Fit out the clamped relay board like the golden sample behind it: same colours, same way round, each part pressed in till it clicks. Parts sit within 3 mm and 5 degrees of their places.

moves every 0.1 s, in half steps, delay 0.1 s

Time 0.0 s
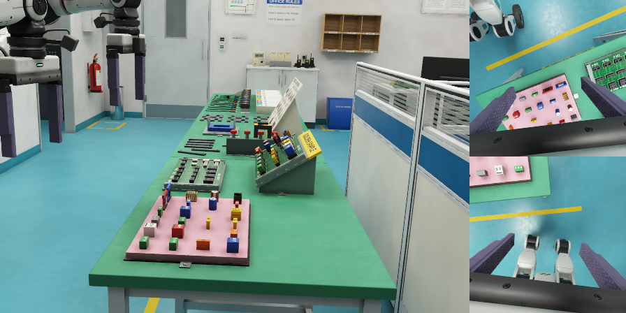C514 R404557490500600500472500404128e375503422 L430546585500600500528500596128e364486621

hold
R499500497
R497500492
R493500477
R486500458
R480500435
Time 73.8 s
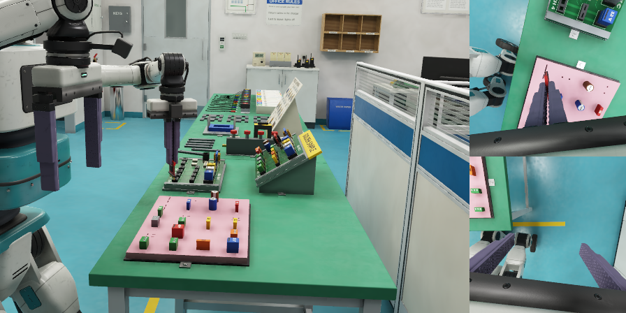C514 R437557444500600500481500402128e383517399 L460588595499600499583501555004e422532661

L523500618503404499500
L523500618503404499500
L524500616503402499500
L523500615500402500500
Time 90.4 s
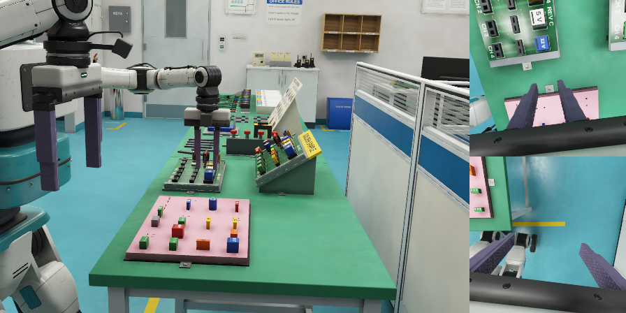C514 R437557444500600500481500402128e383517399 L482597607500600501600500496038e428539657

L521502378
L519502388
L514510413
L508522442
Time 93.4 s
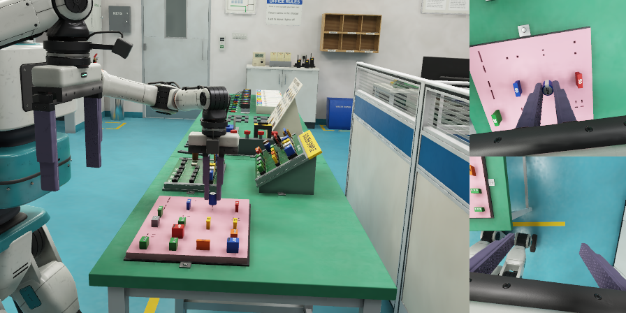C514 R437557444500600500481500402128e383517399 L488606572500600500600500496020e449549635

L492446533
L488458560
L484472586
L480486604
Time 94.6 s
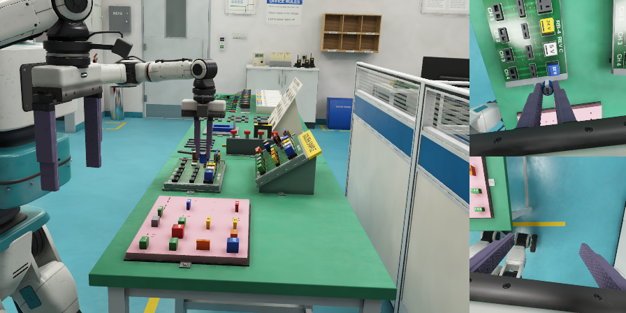C514 R437557444500600500481500402128e383517399 L477593632500600499600500496020e408531667

L477500619
L478500617
L478502617
L480504613e470490503
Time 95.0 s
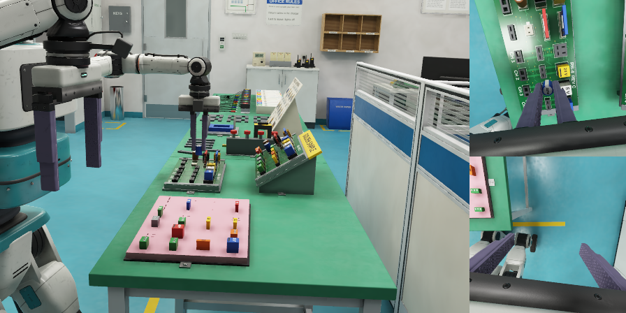C514 R437557444500600500481500402128e383517399 L472593658500600499600500496020e397525669

L480512604e480498502
L485524581
L489534558
L494538534
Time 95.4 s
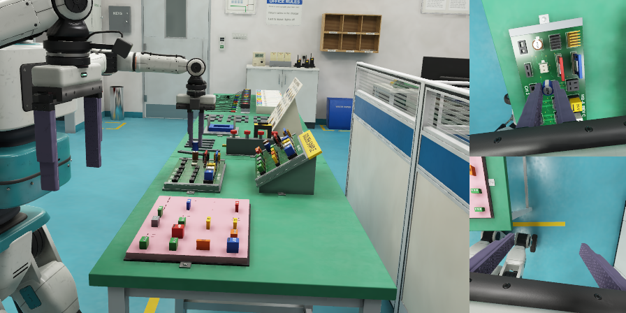C514 R437557444500600500481500402128e383517399 L468597678500600499600500496020e394524669

L497536512
L499528502
L500522500
L501514498
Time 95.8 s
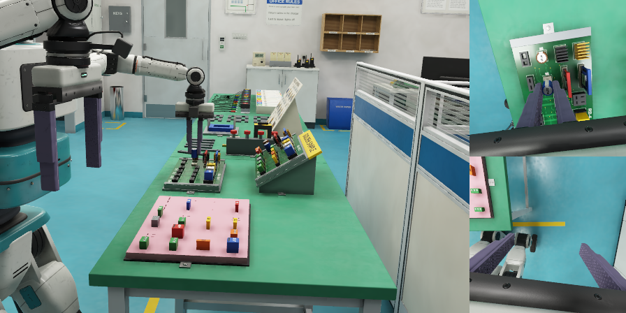C514 R437557444500600500481500402128e383517399 L467604682500600500600500496020e394525669

hold
L500500500
hold
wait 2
L500504500
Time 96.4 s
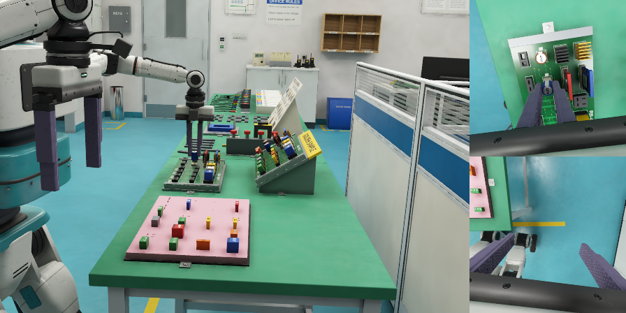C514 R437557444500600500481500402128e383517399 L467605681500600500600500496020e395525669

L500506500
L500510500
L500514500
L500520500
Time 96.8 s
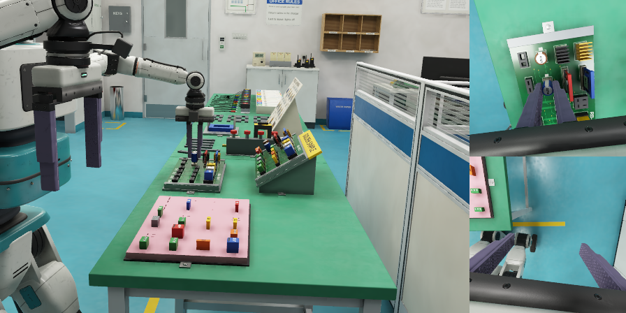C514 R437557444500600500481500402128e383517399 L468607681500600500600500496020e395525669

L500530500
L500540500
L499546502
L499540502
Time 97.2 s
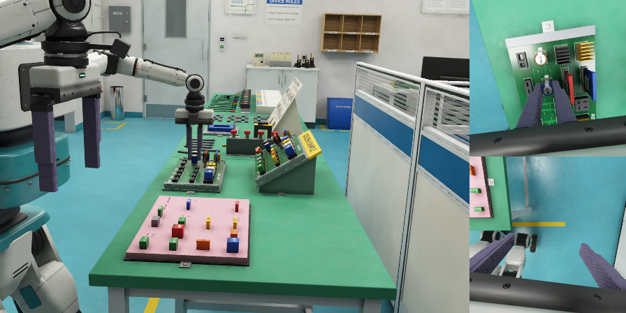C514 R437558443500600500481500402128e383517399 L468609681501600500600499496020e395525669

hold
hold
L500520500
L500502500
L500498500
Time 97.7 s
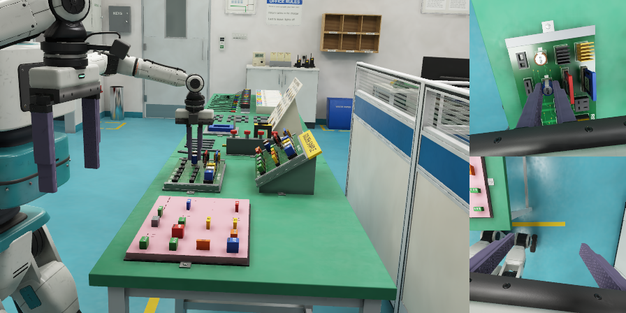C514 R437558443500600500481500402128e383517399 L468609681501600500600499496020e395525669

hold
hold
hold
L500498500500500500510
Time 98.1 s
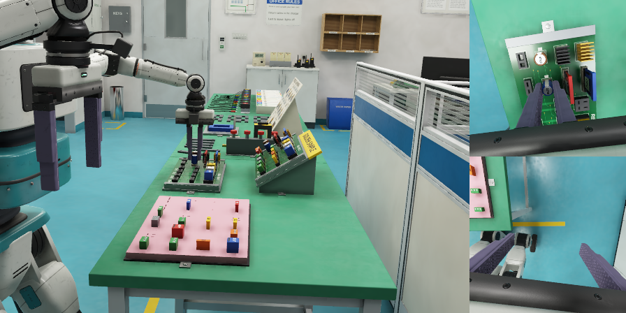C514 R437557444500600500481500402128e383517399 L468609682500600500600500496020e395525669

L500498500500500500508
hold
hold
L499498502
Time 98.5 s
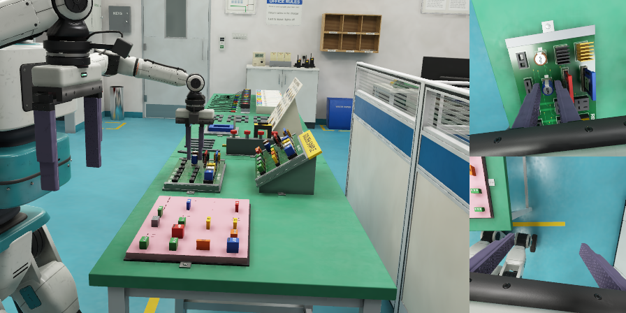C514 R437557444500600500481500402128e383517399 L468608681500600500600500496028e395525669

L500490500
L498478499
L499466495
L497458485
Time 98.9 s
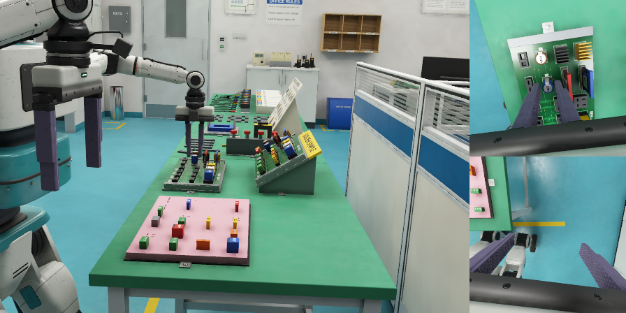C514 R437557444500600500481500402128e383517399 L467604681500600500600500496028e394524669

L497462461
L495470434500500500497
L491484404
L490496383
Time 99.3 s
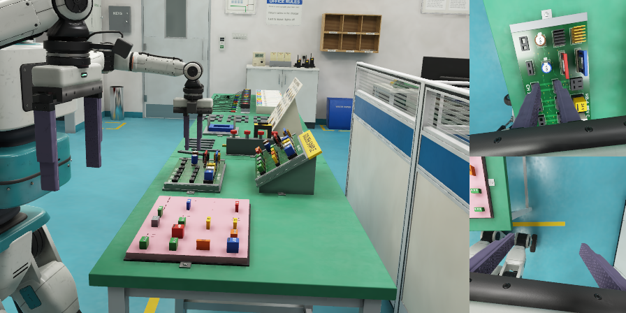C514 R437557444500600500481500402128e383517399 L466597668501600501600499496028e391522669

L489500373
L486500369e519514499
L486502369e531522499
L487502367
